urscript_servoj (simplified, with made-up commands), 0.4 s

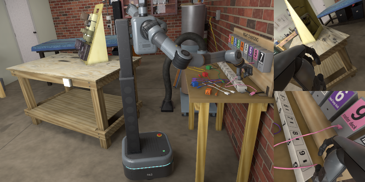R joints 27 54 -35 90 49 -43 7, 668 -306 943, 14 -5 -99, 91 40 11, 13, tips 17 26 108, 26 67 109, 6 44 75, -13 40 67. L joints 68 135 -98 130 -107 98 -23, 182 523 1061, -5 17 -98, 81 -56 -14, 14, tips 17 -25 108, 26 -67 109, 6 -44 75, -13 -40 66. Torso joints 755. Base. Camera -87 -1498 1438, 3 92 -39, 99 -6 -8
right: servoj([0.4725, 0.9418, -0.6125, 1.5766, 0.8512, -0.7556, 0.1225])
right: rq_move(221)
right: set_thumb([0.017, 0.026, 0.108])
right: set_index([0.026, 0.067, 0.109])
right: set_middle([0.006, 0.044, 0.075])
right: set_ring([-0.013, 0.040, 0.067])
left: servoj([1.1909, 2.3549, -1.7087, 2.2673, -1.8642, 1.7137, -0.4037])
left: rq_move(219)
left: set_thumb([0.017, -0.025, 0.108])
left: set_index([0.026, -0.067, 0.109])
left: set_middle([0.006, -0.044, 0.075])
left: set_ring([-0.013, -0.040, 0.066])
set_torso([0.755])
set_base([0.000, 0.000, 0.0000])

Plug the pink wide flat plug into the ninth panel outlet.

right: servoj([0.4727, 0.9092, -0.6389, 1.5124, 0.8677, -0.7201, 0.0783])
right: set_middle([0.006, 0.043, 0.075])
left: set_thumb([0.017, -0.026, 0.108])
left: set_ring([-0.013, -0.040, 0.067])
set_base([0.000, 0.000, -0.0001])
